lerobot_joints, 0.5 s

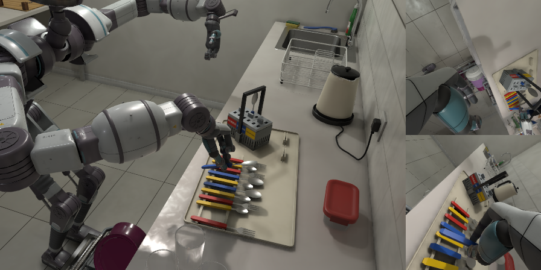R joints 118 50 -82 98 92 -54 -43, 831 -162 1001, 41 -9 -91, 16 99 -2, 0, tips 21 44 153, 24 73 155, 9 55 79. L joints 91 93 -52 105 143 -77 109, 588 413 1140, 16 -99 0, -1 0 100, 29, tips 22 -34 153, 30 -82 155, 6 -83 154. Torso joints 379. Base. Camera 1009 -1040 1699, -23 80 -56, 94 32 7
{"right_j1.pos": 118.1, "right_j2.pos": 50.2, "right_j3.pos": -81.6, "right_j4.pos": 97.6, "right_j5.pos": 91.9, "right_j6.pos": -53.9, "right_j7.pos": -43.1, "right_grip.pos": 0, "right_thumb_x.pos": 21.0, "right_thumb_y.pos": 44.1, "right_thumb_z.pos": 153.1, "right_index_x.pos": 24.1, "right_index_y.pos": 72.8, "right_index_z.pos": 154.9, "right_middle_x.pos": 8.6, "right_middle_y.pos": 55.4, "right_middle_z.pos": 79.3, "left_j1.pos": 90.7, "left_j2.pos": 93.1, "left_j3.pos": -51.8, "left_j4.pos": 105.2, "left_j5.pos": 143.2, "left_j6.pos": -76.8, "left_j7.pos": 109.0, "left_grip.pos": 24, "left_thumb_x.pos": 21.5, "left_thumb_y.pos": -33.5, "left_thumb_z.pos": 152.9, "left_index_x.pos": 29.8, "left_index_y.pos": -82.5, "left_index_z.pos": 154.8, "left_middle_x.pos": 6.0, "left_middle_y.pos": -82.5, "left_middle_z.pos": 154.4, "t1.pos": 379.0, "forward.pos": 0.0, "left.pos": 0.0, "turn_left.pos": 0.0}

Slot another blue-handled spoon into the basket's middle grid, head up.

{"right_j1.pos": 119.9, "right_j2.pos": 44.2, "right_j3.pos": -84.1, "right_j4.pos": 114.8, "right_j5.pos": 49.7, "right_j6.pos": -54.7, "right_j7.pos": -7.8, "right_grip.pos": 0, "right_thumb_x.pos": 22.0, "right_thumb_y.pos": 50.1, "right_thumb_z.pos": 151.1, "right_index_x.pos": 25.0, "right_index_y.pos": 66.5, "right_index_z.pos": 153.0, "right_middle_x.pos": 8.6, "right_middle_y.pos": 55.4, "right_middle_z.pos": 80.3, "left_j1.pos": 90.8, "left_j2.pos": 93.1, "left_j3.pos": -51.7, "left_j4.pos": 105.2, "left_j5.pos": 143.1, "left_j6.pos": -76.8, "left_j7.pos": 109.0, "left_grip.pos": 24, "left_thumb_x.pos": 21.7, "left_thumb_y.pos": -33.7, "left_thumb_z.pos": 153.0, "left_index_x.pos": 29.7, "left_index_y.pos": -82.0, "left_index_z.pos": 154.9, "left_middle_x.pos": 6.0, "left_middle_y.pos": -82.1, "left_middle_z.pos": 154.3, "t1.pos": 378.3, "forward.pos": -0.1, "left.pos": -0.1, "turn_left.pos": 0.0}
